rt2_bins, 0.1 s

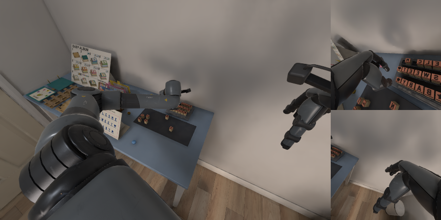R 441 -52 382, 0 0 -100, 100 0 0, 96, tips 17 -13 122, 29 106 123, 6 107 125, -18 107 121. L 575 429 73, 3 1 -100, -46 -89 -3, 11, tips 17 -27 123, 25 -66 124, 6 -44 74, -13 -40 66. Camera 111 53 621, 53 45 -72, 65 -76 0

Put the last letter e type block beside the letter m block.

0 128 128 128 128 128 128 0 128 128 128 128 128 128 128 128 128 128 128 128 109 131 128 128 129 158 226 128 128 128 128 128 128 128 128 128 128 128 128
